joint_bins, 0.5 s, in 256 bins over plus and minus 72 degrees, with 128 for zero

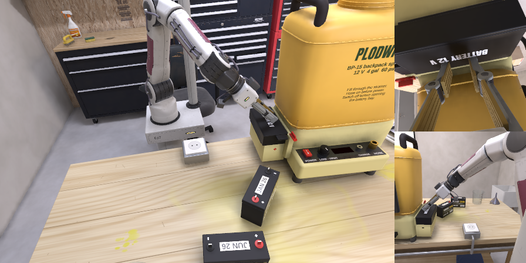R joints -27 15 104 -126 -49 87, 437 399 178, 5 71 -71, -100 6 0, 30. Camera 1050 74 635, -78 7 -62, 15 99 -7

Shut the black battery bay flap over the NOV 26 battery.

139 118 127 122 114 131 122
